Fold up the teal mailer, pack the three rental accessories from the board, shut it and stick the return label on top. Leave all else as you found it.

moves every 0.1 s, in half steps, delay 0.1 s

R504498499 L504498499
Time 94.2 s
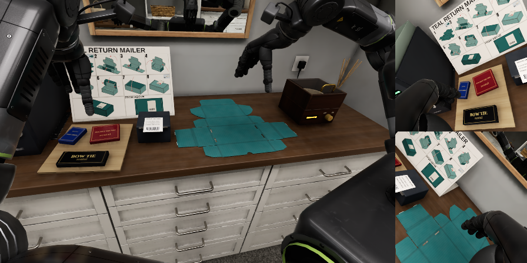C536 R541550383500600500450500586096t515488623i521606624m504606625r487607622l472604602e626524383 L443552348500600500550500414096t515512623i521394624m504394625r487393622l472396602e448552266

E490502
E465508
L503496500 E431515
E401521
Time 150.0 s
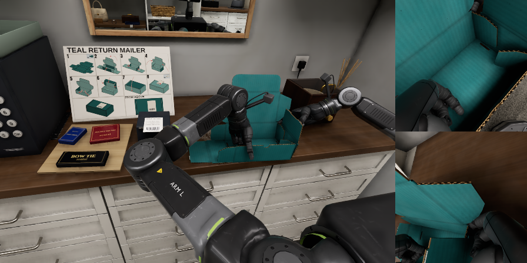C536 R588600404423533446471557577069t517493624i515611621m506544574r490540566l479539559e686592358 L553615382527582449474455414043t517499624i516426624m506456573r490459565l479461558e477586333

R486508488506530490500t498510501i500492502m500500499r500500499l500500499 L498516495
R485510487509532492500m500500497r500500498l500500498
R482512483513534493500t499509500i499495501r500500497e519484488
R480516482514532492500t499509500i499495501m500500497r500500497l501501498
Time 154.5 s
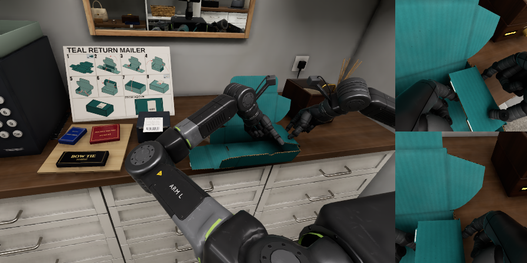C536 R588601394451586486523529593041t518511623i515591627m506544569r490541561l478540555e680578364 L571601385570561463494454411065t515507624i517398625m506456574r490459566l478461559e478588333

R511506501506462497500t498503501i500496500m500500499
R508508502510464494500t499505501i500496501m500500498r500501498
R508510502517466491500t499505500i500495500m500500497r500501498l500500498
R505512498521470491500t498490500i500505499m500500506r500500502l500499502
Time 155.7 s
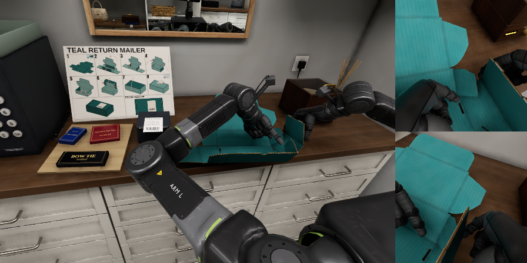C536 R592604396465592483484512598053t513499624i515592625m507543574r490541565l478539559e686580360 L571601386570561463494454411065t515507624i515399625m506456574r490459566l478461559e478588333

Rt502501500r500499501
R499502497509502500500 L500500500
R497510496521504500500 L502506501498498499500
R497516494528506500500 L505510498499496497500
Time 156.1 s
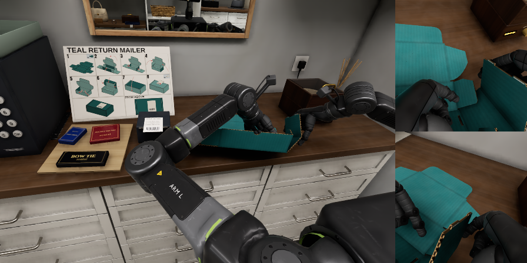C536 R592604395464593487485508599051t515502624i515592625m507543574r490540566l479539559e687581359 L571601385570561463494454411065t515507624i515399625m506456574r490459566l478461559e478588333

R496516491532506500500 L506512497499496497500
R495512493527504501500 L508514498497496496500
R496506495515502502500 L513518501495494497500
R497502498 L520524502493492496500
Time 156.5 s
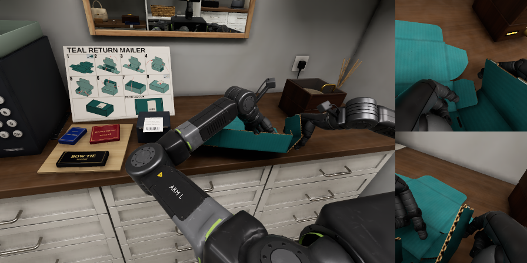C536 R591607395464593504488491599051t515502624i515592625m507543574r490540566l479539559e688583358 L572603385572560464495453412065t515507624i515399625m506456574r490459566l478461559e478590333

R497498498 L524524502493492496500
R496498495 L527518501494494494500
L527508501494494494500
R495498497 L525504500496496495500
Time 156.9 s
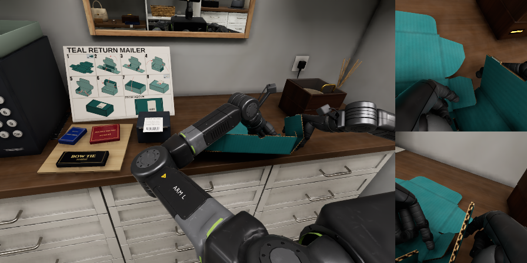C536 R591607395464593506489489599051t515502624i515592625m507543574r490540566l479539559e688583358 L577607386575556465498449414065t515508624i515399625m506456574r490459566l478461559e480593334

L522502501495496497500
R495498497 L522502501495496497500
R495498497 L525500500495496497500
L523502499
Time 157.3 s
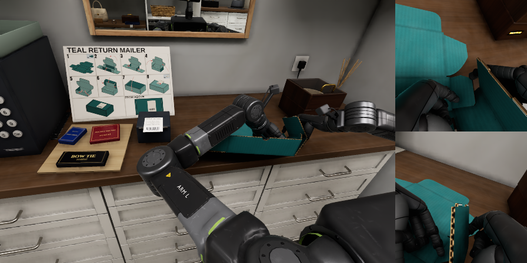C536 R590607395464593506489489599051t515502624i515592625m507543574r490540566l479539559e687583359 L582608387578553466499447415065t514508624i515400625m506456574r490459566l478461559e483593336

L514506499i501498500
L508512498t502500500
Rt501501500 L504516497
Ri500499500 L502512497
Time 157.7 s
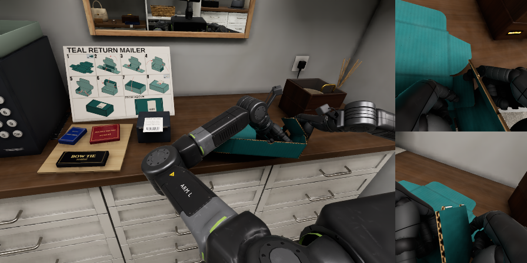C536 R590607395464593506488489599052t514501624i515592625m507543574r490540566l479539559e687583359 L584609387578552466500446416066t514509624i515399625m506456574r490459566l478461559e485594337

Lt502498500
Rt502502500
Rt502502501 L505502496t502498501
Rt503502501m499500500
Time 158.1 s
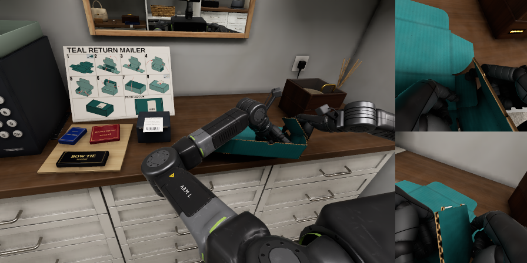C536 R590607395464593506488489599051t514501624i515592625m507543574r490540566l479539559e687583359 L584610387578552466500446416067t515509624i515398625m506456574r490459566l478461559e485595337

R503498499 Lt502497501i500501500
R524494502
R548488504t503503500
R565482502 Lt500499500i499501500
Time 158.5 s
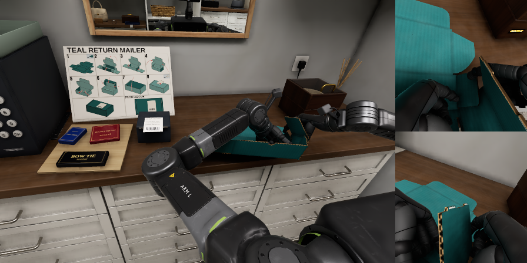C536 R592607395464593506488489599050t516502625i515591625m506543574r490540566l479539559e688583358 L585611387578552466500446416064t516506625i516399625m506456574r490459566l478461559e485595337

R569482500t499500500m501500500 Lt499501499
R568482497
R565484495t498498500 L495498497t499502500
R545484493t499499500 L481488496
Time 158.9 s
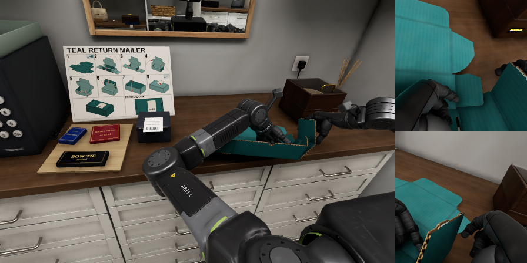C536 R606604395464593506489489599050t516503625i515591625m506543574r490540566l479539559e699581348 L585611387578552466499446416064t516506624i515400625m506456574r490459566l478461559e486595337

R523486492 L468478496
R508486491501500498500 L458474493502506501500
R508486491 L455480486503516504500
R510486490 L458484481502522505500
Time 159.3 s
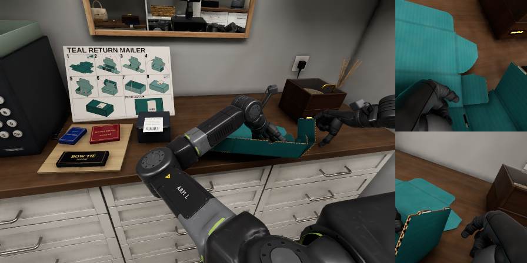C536 R611601394464593507489489599050t515502625i515591625m507543574r490540566l479539559e704579342 L578607386576553463496446416065t515508624i515400625m506456574r490459566l478461559e481594335

R512486491 L460488477503526506500t500499500
R509486492 L461492476503526506500
R508486491 L461498476502526508500e483486490
R508486491 L461506476501522510500
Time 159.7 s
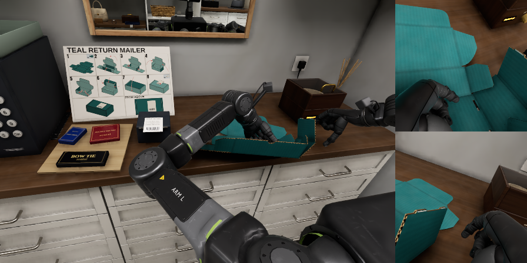C536 R613599393464593507489489599050t515502625i515591625m507543574r490540566l479539559e705578340 L571606382568556453486447416064t515507625i515400625m506456574r490459566l478461559e479593333

R509486489 L462512474503518511500
R509488489 L465516473503516511500
R509486489t500499500i500501500 L463516472503516511500
R505484482494498499500e503488495 L460508468506520515500
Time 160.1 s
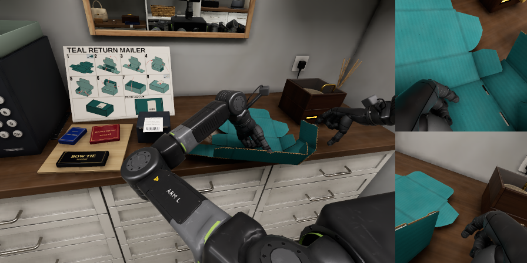C536 R615597391464593507489489599050t515502625i515591625m507543574r490540566l479539559e707577338 L564609377557562446479447418064t515507624i515399625m506456574r490459566l478461559e476591331

R501480473490496497500t500498500i500502500e500484500 L453500465506524517500
R500478468487494495500t500499500 L453494462509528521500
R499480465487492495500t500499500i500502500 L451494461510528519500
R498480467487492495500t500499500 L451492456513526519500
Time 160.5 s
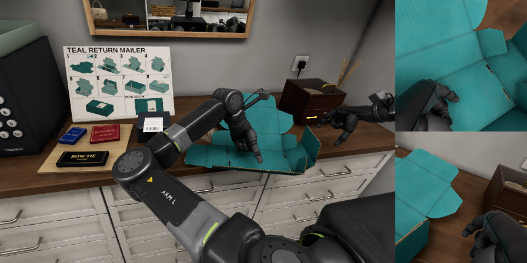C536 R616594386466594500486495599053t515500625i515593625m507543574r490540566l479539559e707575337 L554610370540570441473448419064t515507624i515399625m506456574r490459566l478461559e472589328

R498480467487492495500t500498500 L450494454516524516500t500499500i501502501
R499478465485494494500i500501500 L458498456523522513500
R499480465485494494500i500502500 L468504463528518507500t500498500i500503500
R498480467486494497500t500499500i500501500 L482512476531512502500t500495501i500505501
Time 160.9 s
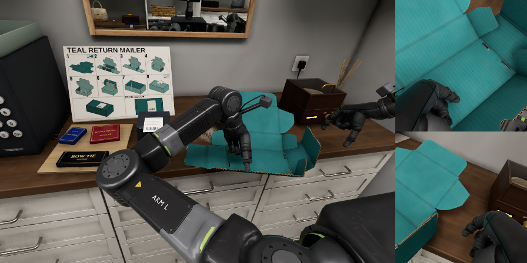C536 R616590379470595489481505598056t515498625i515595625m507543574r490540566l479539559e706573339 L545610362524581446465456418062t515506624i515401626m506456574r490459566l478461559e466586323

R499482469486494497500 L489516487531510497500t500499500i500500499
R500486479 L497510494520506497500t500494501i500505501r500500499
R501494489497498498500 Lt500488501i500511501m500500497r500500497l501500498
Lt500502500i500498500m500500501r500501500l501500500
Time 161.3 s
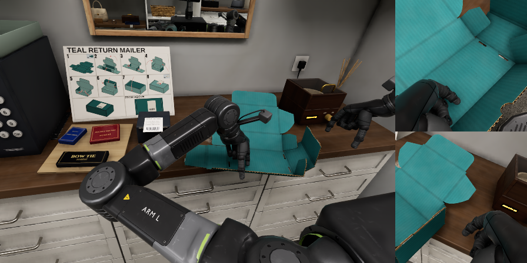C536 R616587374472594481478513597057t515497625i515596625m507543574r490540566l479539559e705572341 L543613361522589459459471414055t515501625i515406626m506456574r490459566l478461559e461588315

Lt500506499i500494499m500500501r500500501
hold
Ll500500501
hold
R497496496 L498498495
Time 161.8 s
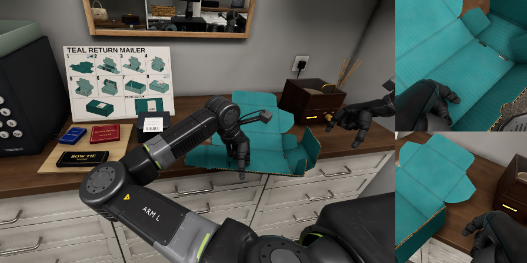C536 R616587374472594481478513597057t515497625i515596625m507543574r490540566l479539559e705572340 L543613361522589459459470414060t515504625i515403626m506456574r490460566l479461560e461588315

R498496495
hold
hold
hold
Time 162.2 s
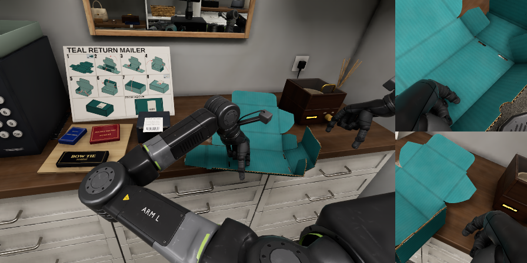C536 R616587374472594481478513597057t515497625i515596625m507543574r490540566l479539559e705571341 L543612360522589459459470414060t515504625i515403626m506456574r490459566l479461560e461588315

R474470481497498498500t500499500i500501500
R446446465492496498500
R417446460490494497500i500501500
R401470467492494498500e411460581
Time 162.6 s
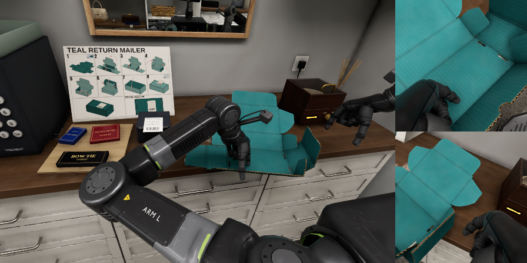C536 R610581370473594478477516596058t515496625i515597625m507543574r490540566l479539559e700569346 L543612360522589459460470414060t515504625i515403626m506456574r490459566l479461560e461588315

R394490472495494497500e406460573
R393500474495494497500e397468568
R399520475494496499500e408488558
R405542476496496500500e413502548
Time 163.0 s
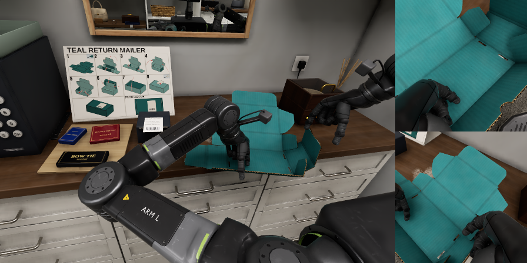C536 R589579365477593473473521594059t515496625i515597625m507543574r490540566l479539559e682562362 L543613360522589459459470414060t515504625i515403626m506456574r490459566l479461560e461588315

R412558478497496501500
R418568479497496501500
R436580482497496501500
R457594487
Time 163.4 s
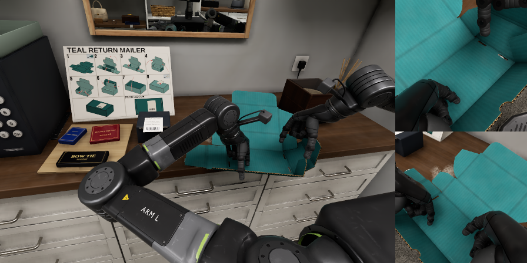C536 R572591361478593469471524593059t515496625i515597625m507543574r490540566l479539559e666563370 L543613360522589459459470414060t515504625i515403626m506456574r490459566l479461560e461588315

R481602489
R496600495 L502498501
R503566511500500500500 L504502514501502498500
R505530528 L503504527
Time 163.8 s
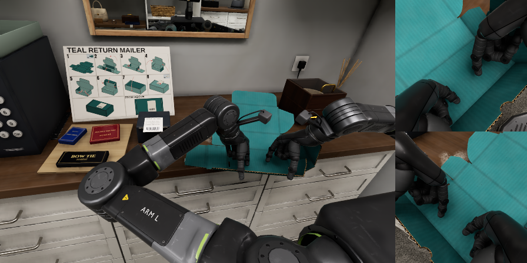C536 R568611360478592469470524592059t515496625i515597625m507543574r490540566l479539559e661574372 L543613361522589459459470413060t515504625i515403626m506456574r490459566l479461560e461588315

R505502535500496500500 L505504528501498498500
R507498532500492500500e520498493 L506500522500494500500
R509496526500490500500 L507500516502490501500
R509496526502490501500 L507498516502488501500
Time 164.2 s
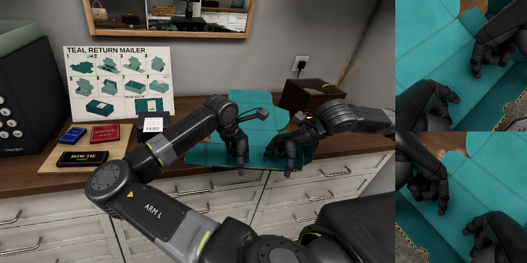C536 R569612366479592467467525591059t515496624i515597625m507543574r490540566l479539559e664577371 L544613366524588460461471413060t515504625i515403626m506456574r490459566l479461560e463589317

R510498531502486501500 L511498518500486500500
R511498538500482500500 L513498521500482500500
R512498539500480500500 L515498522500480500500
R512498539500480500500 L514498520500478500500
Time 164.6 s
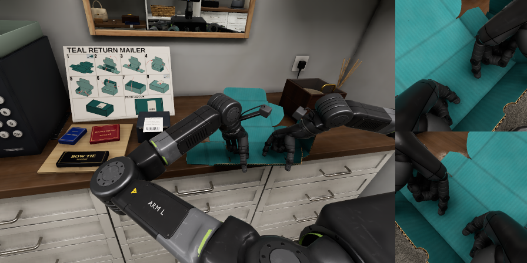C536 R571612372483592466458525587059t515496624i515597625m507543574r490540566l479539559e668577370 L546614370528589463470471409060t515505625i515403626m506456574r490459566l479461560e465588320

R512498536500480500500 L515496518500480500500
R510498535500480500500 L514496515502480501500
R508498523 L508498509
hold
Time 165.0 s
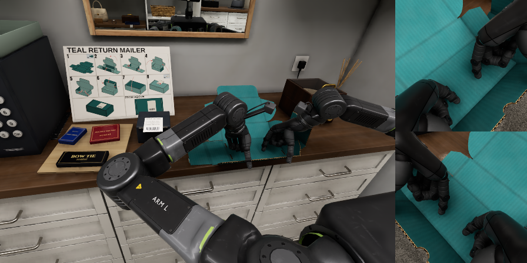C536 R573612380488592463446525581059t515496624i515597625m507543574r490540566l479539559e670578369 L549613374532589467483471406060t515505625i515403626m506456574r490459566l479461560e467588322

L501498498
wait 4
L501498498
hold
hold
R503498486497498498500 L487498481497498501500t500501500i500498500
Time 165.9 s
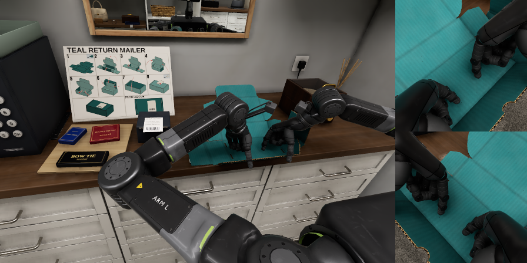C536 R574612380488592463446525581059t515496624i515597625m507543574r490540566l479539559e670579369 L549613374532589467483471406060t515505625i515403626m506456574r490459566l479461560e467588323

R507500472492498493500 L472496464493498501500t500503500i500496500
R507500463490498490500 L460496452493500501500
R506500462490498490500 L462494453493500501500
R506500469 L478496462495500502500e480490475
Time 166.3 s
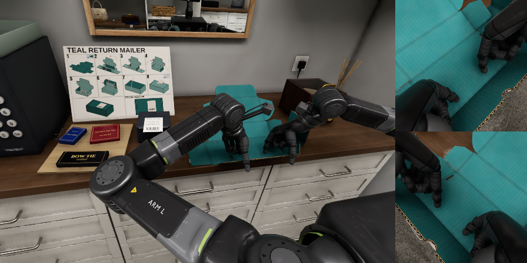C536 R575613376491591460446530579059t515496624i515597625m507543574r490540566l479539559e670578369 L544613369532588465484468407065t515507624i515400625m506456574r490459566l479461560e464588318

R507500476 L495498472
R508500482498498499500 L506498478
R508498482e508492498 L508498477500498500500
R506498481500498500500 L508498477
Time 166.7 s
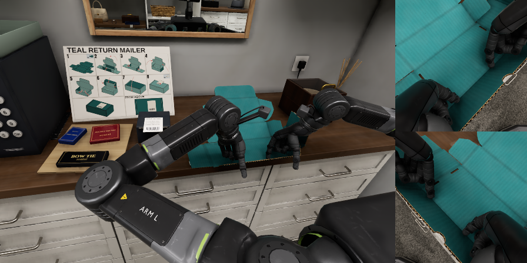C536 R576613371494590457446534577059t515496624i515597625m507543574r490540566l479539559e669578369 L542613363532587463484466407064t515508624i515400626m506456574r490459566l479461560e460587314

R505496482 L508498482500498500500t500502499i500496499
R501496498501500503500 L515496506499498497500
R497496517502500505500 L521496532500498496500t500503499i500496499
R495496529501500507500 L527496550500498496500t500504499i500497499
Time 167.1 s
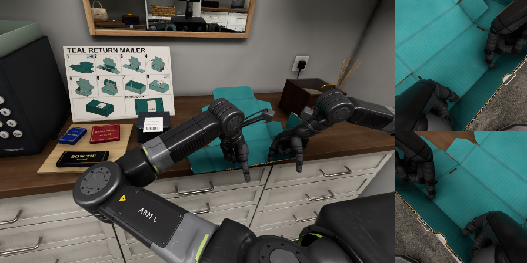C536 R576612369494590457446533577059t515496624i515597625m507543574r490540566l479539559e671577369 L544612361533587463486466407067t515509624i515397625m506456574r490459566l479461560e461587316

R497494530501502507500 L526498547502498497500
R498494520 L518504529
L508512511
L501516498501500498500
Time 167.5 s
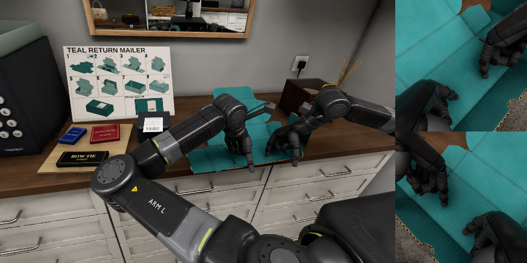C536 R576612374490590457445531578059t515496624i515597625m507543574r490540566l479539559e671578369 L548613369536586464486467407072t515513623i515395624m506456574r490459566l479461560e465588320

L500518496
L500518496
Li500499499
Li499498499
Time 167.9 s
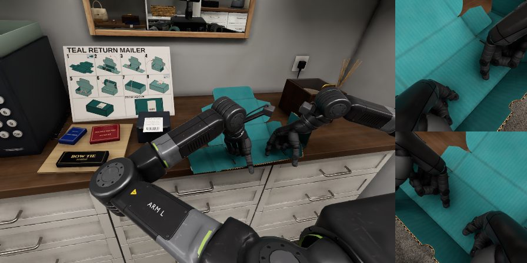C536 R575612374490590458445531578059t515496624i515597625m507543574r490540566l479539559e671578369 L548614369537587467486470406072t515513623i516396624m506456574r490459566l479461560e464589319

hold
L502514497
Lt499498500i498496498
Lt499498501i498495498
R502498501 Lt499498501
Lt499498501i498494498
